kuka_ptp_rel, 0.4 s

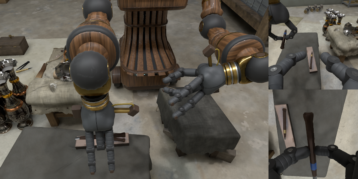R joints 65 -1 33 0 -98 1, 750 -223 217, 0 0 -100, 100 0 0, 6, tips 0 -14 128, 23 87 141, 0 9 130, -23 87 141. L joints 46 -5 58 69 -101 7, 650 -31 312, -16 -94 -32, -98 19 -8, 26, tips 0 23 145, 23 -102 129, 0 -21 147, -23 -102 129. Torso joints 295. Camera 1058 -163 684, -73 6 -68, 8 100 0

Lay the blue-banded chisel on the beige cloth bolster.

R: PTP_REL {A1 0.15, A2 0.08, A3 -0.42, A4 0.04, A5 0.25, A6 -0.06}
R: GRIP(0.0)
L: PTP_REL {A1 0.03, A2 -0.02, A3 -0.28, A4 -0.06, A5 0.09, A6 -0.22}
L: GRIP(25.7)
SET_torso({t1 32.8})
